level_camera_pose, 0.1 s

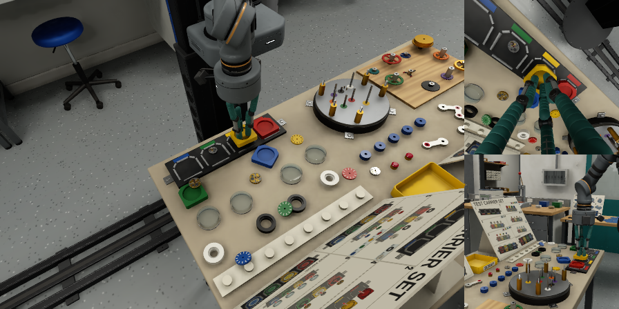R -19 570 548, 1 100 2, -41 -1 91, 19. Base. Camera 616, -6 77 64, 100 8 0
R495642387501600502459499591019 B500500500

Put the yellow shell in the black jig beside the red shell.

R494644387500600502452499588019
